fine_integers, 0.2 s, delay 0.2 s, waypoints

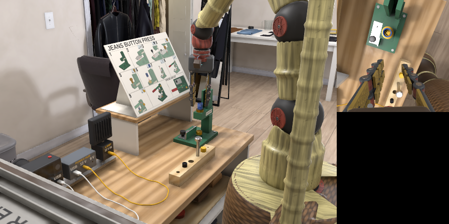R 469 -279 212, 0 0 -100, -93 -36 0, 40. Base. Camera -166 879 668, 52 -77 -36, -83 -56 0
46896,-27921,21227,-25833,17812,-47,3961,0,0,0

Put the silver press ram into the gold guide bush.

42465,-19601,19691,-25924,17789,-84,3961,-3,61,2
